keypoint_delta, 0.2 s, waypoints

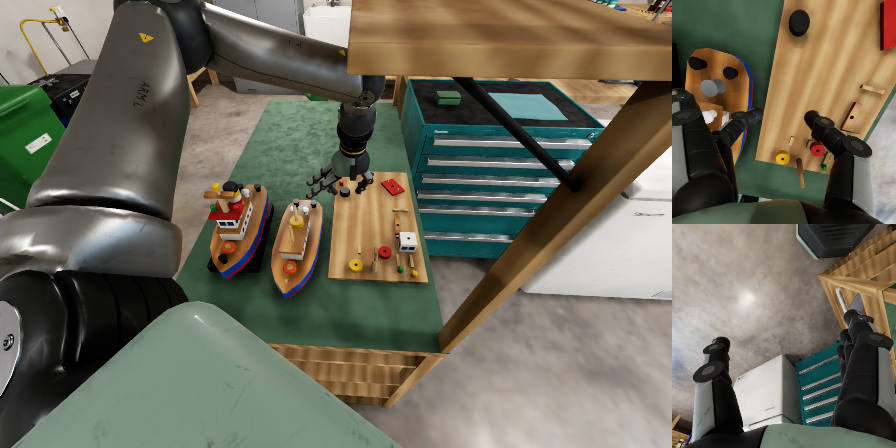R 508 331 -20, -1 100 0, -84 -1 54, 126, tips 0 -75 145, 23 74 147, 0 74 147, -23 74 147. L 28 476 548, -5 98 18, 99 4 10, 48, tips 0 34 145, 23 -99 132, 0 -32 147, -23 -102 129. Base. Head 33 48. Camera 1465, 0 75 66, 100 0 0

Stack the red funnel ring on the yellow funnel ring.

R500500501501499498501501499 L503505495517500485510500526t500501500i500496497m500500500r500500500 B500500500
